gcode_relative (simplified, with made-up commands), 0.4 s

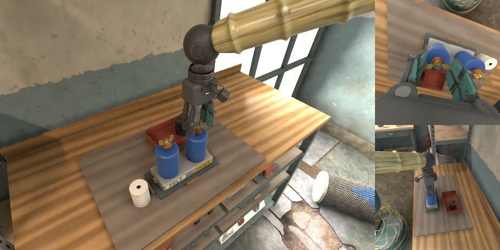R 674 73 195, -1 0 -100, -28 96 0, 56. Camera 247 271 593, 71 -27 -65, -35 -94 1

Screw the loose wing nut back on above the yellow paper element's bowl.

G91 G1 X0.3 Y-0.5 Z-0.8 A0.6 B-0.2 C51.0 S55.8
